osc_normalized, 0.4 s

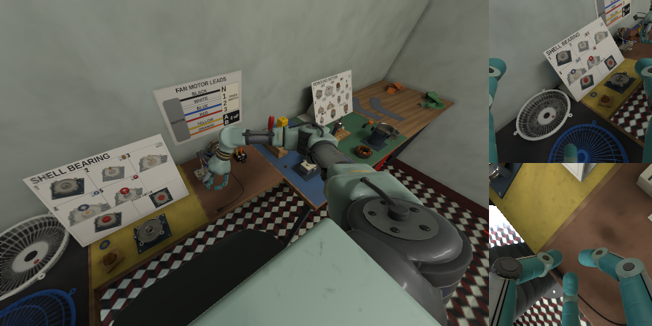R 505 -144 93, -3 46 -89, 21 -87 -45, 22, tips 0 -19 146, 17 9 147, -17 10 147. L 282 510 375, 80 -54 -25, -50 -84 21, 142, tips 0 82 147, 71 -41 147, -71 -41 147. Base. Head -33 48. Camera 90 -42 677, 57 -37 -74, -54 -84 0

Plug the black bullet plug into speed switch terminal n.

[-0.312, -0.027, -0.239, 0.267, 0.096, -0.181, 0.68, 0.000, 0.000, 0.000, 0.000, 0.000, 0.000, 0.000, 0.000, 0.000, -0.001, -0.002, 0.001, 0.000, 0.000, 0.000, -1.00, 0.000, 0.000, 0.000, 0.000, 0.000, 0.000, 0.000, 0.000, 0.000, 0.000, 0.000, 0.000, 0.000, 0.000]
